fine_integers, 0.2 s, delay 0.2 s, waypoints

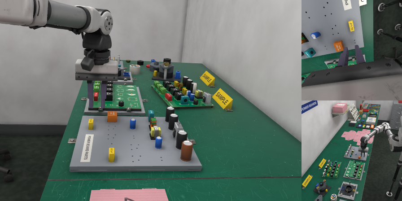R 582 -44 48, 0 1 -100, -100 0 0, 21. Base. Camera 620 -818 342, 14 93 -34, 99 -12 7
58221,-4400,4822,-22175,22142,56,2086,0,0,0

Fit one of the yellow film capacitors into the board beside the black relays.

56944,-10233,3743,-22119,22333,55,2086,16,70,3
